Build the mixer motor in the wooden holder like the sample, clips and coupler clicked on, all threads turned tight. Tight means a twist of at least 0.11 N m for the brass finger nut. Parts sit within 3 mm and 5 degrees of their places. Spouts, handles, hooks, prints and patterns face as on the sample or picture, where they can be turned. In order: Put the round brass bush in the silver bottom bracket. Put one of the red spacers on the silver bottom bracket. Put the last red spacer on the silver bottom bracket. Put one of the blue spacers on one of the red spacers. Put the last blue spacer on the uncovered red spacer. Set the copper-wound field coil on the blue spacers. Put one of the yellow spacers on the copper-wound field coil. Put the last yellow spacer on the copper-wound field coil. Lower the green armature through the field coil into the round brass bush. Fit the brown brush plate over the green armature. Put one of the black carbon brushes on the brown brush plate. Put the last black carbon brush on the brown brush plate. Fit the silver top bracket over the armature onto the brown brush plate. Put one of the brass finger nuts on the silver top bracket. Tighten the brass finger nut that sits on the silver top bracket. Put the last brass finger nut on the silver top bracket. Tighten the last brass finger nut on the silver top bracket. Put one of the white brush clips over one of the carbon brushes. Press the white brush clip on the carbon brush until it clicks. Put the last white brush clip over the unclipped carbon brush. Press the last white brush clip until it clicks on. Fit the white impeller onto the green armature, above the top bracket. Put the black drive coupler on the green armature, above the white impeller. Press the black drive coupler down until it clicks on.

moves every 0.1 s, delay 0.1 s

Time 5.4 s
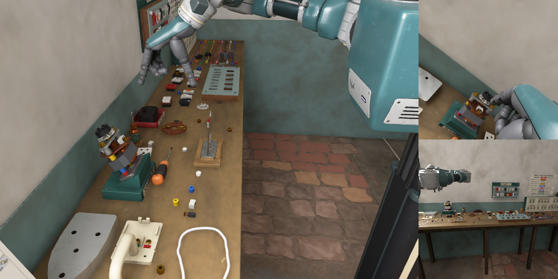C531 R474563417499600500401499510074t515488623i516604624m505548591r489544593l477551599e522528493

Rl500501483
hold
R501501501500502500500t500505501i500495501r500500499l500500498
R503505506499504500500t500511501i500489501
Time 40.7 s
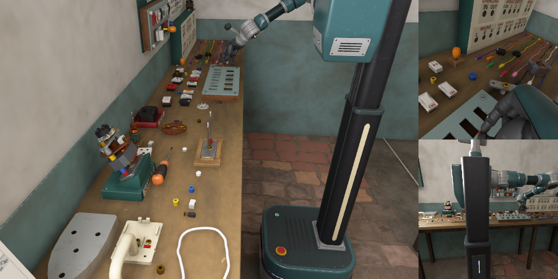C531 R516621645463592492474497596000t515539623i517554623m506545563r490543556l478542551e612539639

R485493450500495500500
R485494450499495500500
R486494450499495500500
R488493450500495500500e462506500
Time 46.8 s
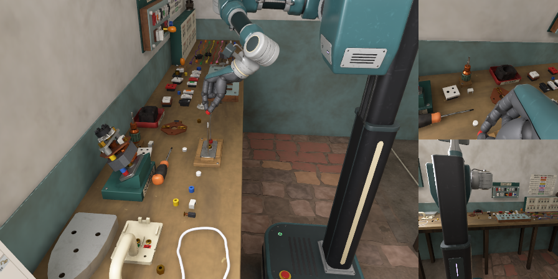C531 R497600461471593475431498573000t515539623i517553623m506545563r490543556l478542551e513534530

R500507498
R501507499
R501507499
R501507499
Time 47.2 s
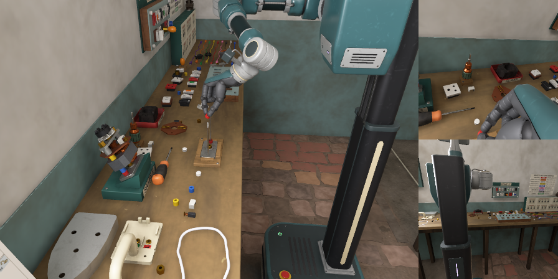C531 R497604461472593475431498573000t515539623i517553623m506545563r490543556l478542551e513536530

R501507499
R501506500
hold
hold
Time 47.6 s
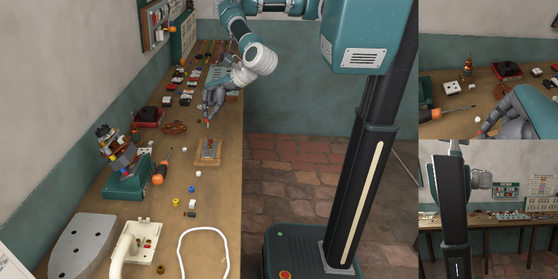C531 R497607461471593475431498573000t515539623i517553623m506545563r490543556l478542551e513537529

R501500499
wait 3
R501499499
R501499498
R501499498
hold
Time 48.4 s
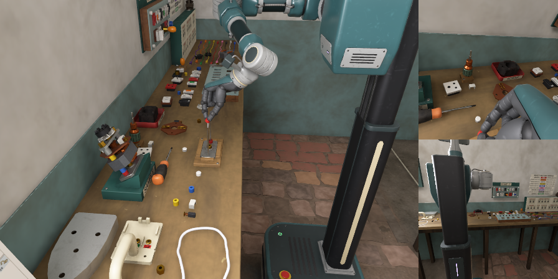C531 R497607461471593475431498573000t515539623i517553623m506545563r490543556l478542551e513537529

hold
R500494501
R498490506499500499500
R491499518496501496500
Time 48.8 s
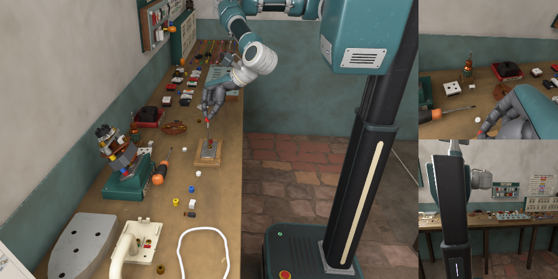C531 R496605461472593475431498573000t515539623i517553623m506545563r490543556l478542551e513537529

R484512531493502494500
R480520539492503494500
R482524541492503494500
R489526541492503493500
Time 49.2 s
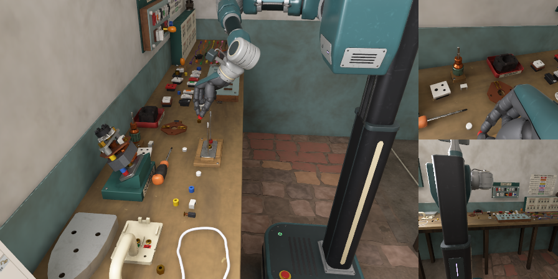C531 R489611475478592467434511574000t515539623i517553623m506545563r490543556l478542551e516538545

R497528541491503493500
R507528540491503494500
R516528539491502494500
R522527536491502495500
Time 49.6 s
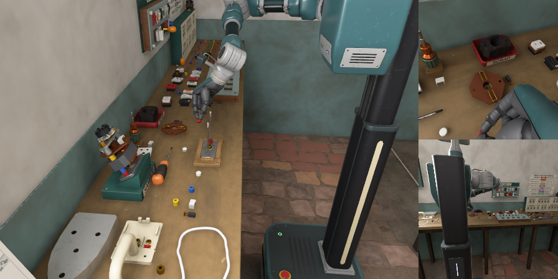C531 R490623492486588455439528574000t515539623i517553623m506545563r490543556l478542551e525544567

R524527533491503495500
R522527527493502496500
R517526520495501497500
R509521510497501498500
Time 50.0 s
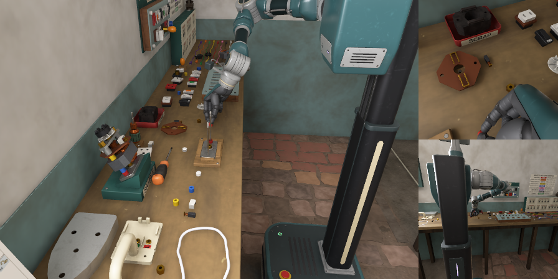C531 R499634505490583445444540572000t515539623i517553623m506545563r490543556l478542551e539550583

R503515503
R501508499
hold
hold
